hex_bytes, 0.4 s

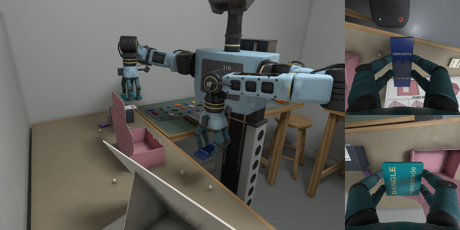R -186 292 976, -2 100 0, 44 1 -90, 71, tips 19 -43 131, 19 44 131, -19 44 131, -19 -43 131. L 131 370 640, 0 100 0, 67 0 -74, 34, tips 18 24 130, 19 -26 130, -19 -26 130, -19 25 130. Base. Camera 521, 0 37 93, 100 -1 0

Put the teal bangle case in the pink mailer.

733C46B0C7FC7F27EC7FB8008008008008008008008008008008008007FB803802800800800D37800800800800800800800800800800800800800800800
